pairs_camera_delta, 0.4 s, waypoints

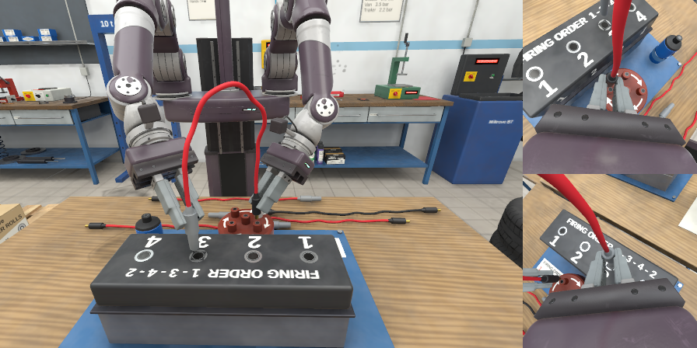R -112 64 384, 48 85 -20, -75 28 -60, 19. L -1 58 504, -55 83 -10, -60 -31 74, 16. Base. Camera 425, -1 -91 -41

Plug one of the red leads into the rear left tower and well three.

R: position x=+1 y=+7 z=+10 grip=-19 | L: position x=+1 y=+3 z=+12 rotation rx=-0.1 ry=+0.1 rz=-0.1 grip=-16 | base forward=+0 left=+0 turn_left=+0.0
